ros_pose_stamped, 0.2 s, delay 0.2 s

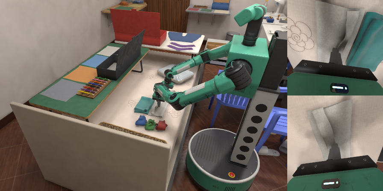R 608 -255 38, 0 10 -100, -100 -4 0, 0. L 610 -52 38, 1 -11 -99, 100 5 1, 0. Base. Camera 149 1324 1150, 33 -75 -57, -91 -41 0
right_pose: {position: {x: 0.6082, y: -0.2548, z: 0.0380}, orientation: {x: -0.720, y: 0.692, z: 0.035, w: 0.034}}
right_gripper: {position: 0.0000}
left_pose: {position: {x: 0.6100, y: -0.0518, z: 0.0383}, orientation: {x: 0.688, y: 0.723, z: -0.035, w: 0.041}}
left_gripper: {position: 0.0000}
base: {forward: 0.0000, left: 0.0000, turn_left: 0.000}

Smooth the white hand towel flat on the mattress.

right_pose: {position: {x: 0.6074, y: -0.2534, z: 0.0352}, orientation: {x: -0.720, y: 0.692, z: 0.038, w: 0.036}}
right_gripper: {position: 0.0012}
left_pose: {position: {x: 0.6100, y: -0.0532, z: 0.0364}, orientation: {x: 0.688, y: 0.723, z: -0.036, w: 0.042}}
left_gripper: {position: 0.0008}
